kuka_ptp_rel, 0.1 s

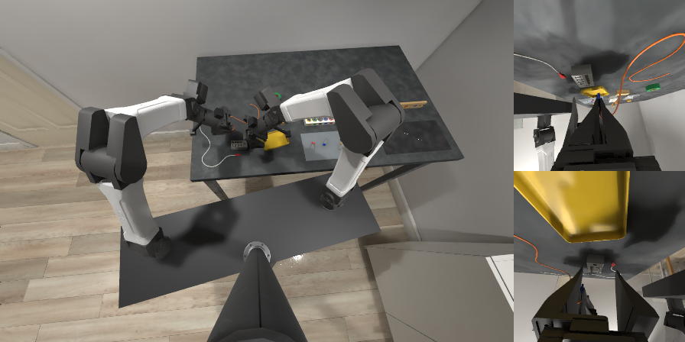R joints 23 15 124 13 57 -46, 380 -90 849, 15 66 -74, -98 21 0, 56. L joints 29 34 92 29 45 -61, 431 -12 873, -8 -77 -64, 99 -15 5, 4. Camera 8 -14 1480, 35 -9 -93, -25 -97 0

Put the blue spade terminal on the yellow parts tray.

R: PTP_REL {A1 -2.78, A2 -4.22, A3 2.52, A4 2.43, A5 -0.98, A6 -1.77}
L: PTP_REL {A1 1.09, A2 0.00, A3 -1.51, A4 0.68, A5 1.39, A6 2.37}
L: GRIP(0.0)
